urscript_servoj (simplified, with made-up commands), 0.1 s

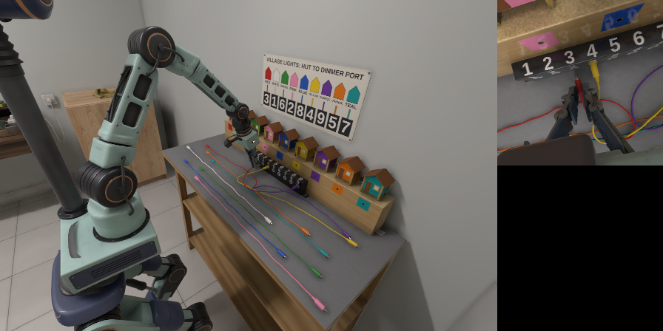R joints -24 29 -14 106 7 26 4, 589 108 52, 34 1 -94, 6 -100 1, 11. Torso joints 281. Base. Camera 51 -600 598, 49 69 -53, 82 -57 2
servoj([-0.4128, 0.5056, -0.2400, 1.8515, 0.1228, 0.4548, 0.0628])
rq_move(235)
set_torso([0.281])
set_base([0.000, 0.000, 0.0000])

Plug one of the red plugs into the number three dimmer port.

servoj([-0.4192, 0.5144, -0.2469, 1.8364, 0.1166, 0.4682, 0.0692])
rq_move(255)
